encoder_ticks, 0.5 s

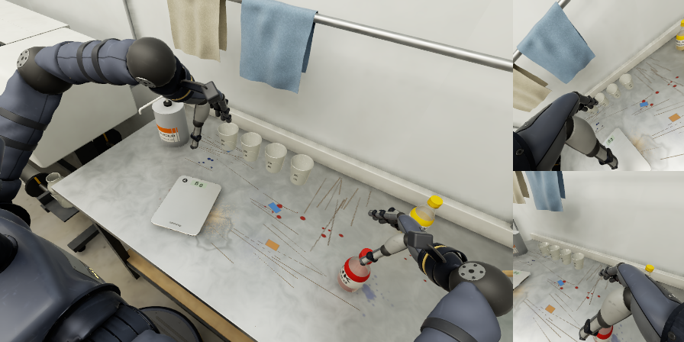R joints -16 101 23 74 142 -68 -15, 504 -492 260, 1 57 -82, 98 14 11, 96, tips 15 -12 123, 21 106 124, 4 106 125, -13 107 122, -28 104 102. L joints 127 4 -81 82 88 -99 78, 478 -84 383, 0 0 -100, -100 0 0, 96, tips 15 12 123, 21 -106 124, 4 -106 125, -13 -107 122, -28 -104 102. Torso joints 649. Camera 107 -422 781, 59 34 -73, 53 -84 4
1864,3192,2311,2891,3668,1276,1873,96,15,-12,123,21,106,124,4,106,125,-13,107,122,-28,104,102,3487,2089,1128,2976,3050,923,2932,96,15,12,123,21,-106,124,4,-106,125,-13,-107,122,-28,-104,102,649

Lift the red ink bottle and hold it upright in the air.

1778,2936,2347,2863,3756,1449,1843,96,15,-12,123,21,106,124,4,106,125,-13,107,122,-28,104,102,3487,2090,1128,2976,3051,922,2931,96,15,12,123,21,-106,124,4,-106,125,-13,-107,122,-28,-104,102,649
